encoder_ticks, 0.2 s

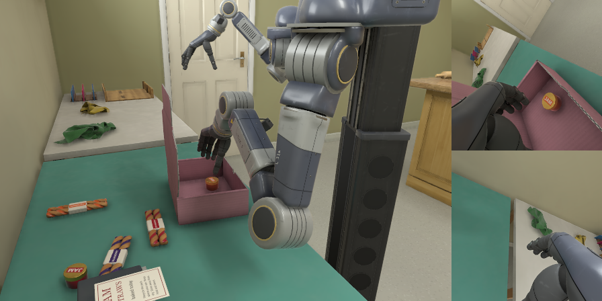R joints 91 76 -45 100 81 -99 -1, 382 -470 356, 0 0 -100, 100 0 0, 96, tips 15 -12 123, 21 106 124, 4 106 125, -13 107 122, -28 104 102. L joints 43 21 -97 126 19 -78 -16, 299 -51 127, 27 -1 -96, -21 98 -7, 76, tips 15 -1 125, 21 -92 126, 4 -92 126, -12 -93 121, -28 -94 107. Torso joints 593. Base. Camera 226 802 485, 4 -94 -35, -100 -4 0
3086,2914,1533,3181,2969,926,2035,96,15,-12,123,21,106,124,4,106,125,-13,107,122,-28,104,102,2535,2287,941,3480,2265,1164,1870,76,15,-1,125,21,-92,126,4,-92,126,-12,-93,121,-28,-94,107,593,0,0,2048

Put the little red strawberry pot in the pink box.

3085,2915,1533,3182,2969,926,2037,96,15,-12,123,21,106,124,4,106,125,-13,107,122,-28,104,102,2723,2375,858,3517,2450,1217,1748,76,15,-1,125,21,-92,126,4,-92,126,-12,-92,122,-27,-94,108,592,0,0,2048
